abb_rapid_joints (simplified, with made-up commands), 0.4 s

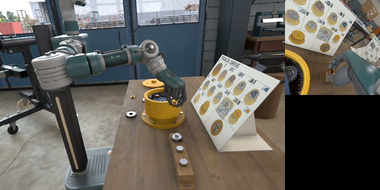R joints 76 88 -73 108 59 -73 56, 493 -473 149, -1 -3 -100, 83 -55 0, 12, tips 15 32 124, 24 59 125, 7 60 126, -10 41 57, -22 41 52. Torso joints 629. Base. Camera 305 -1056 453, 10 91 -40, 99 -13 -6
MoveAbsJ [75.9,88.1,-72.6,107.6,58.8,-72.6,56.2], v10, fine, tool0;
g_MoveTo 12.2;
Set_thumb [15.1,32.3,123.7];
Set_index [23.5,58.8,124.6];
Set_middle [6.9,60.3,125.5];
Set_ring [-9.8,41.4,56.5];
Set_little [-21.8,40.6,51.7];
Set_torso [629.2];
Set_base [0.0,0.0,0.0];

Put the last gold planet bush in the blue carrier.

MoveAbsJ [74.9,85.1,-70.9,124.0,54.9,-87.0,75.4], v300, fine, tool0;
g_MoveTo 0.3;
Set_thumb [16.4,47.0,119.2];
Set_index [22.5,53.9,122.7];
Set_middle [6.2,50.8,121.6];
Set_ring [-9.9,42.3,55.8];
Set_little [-21.4,40.6,51.8];
Set_base [0.0,0.1,0.0];
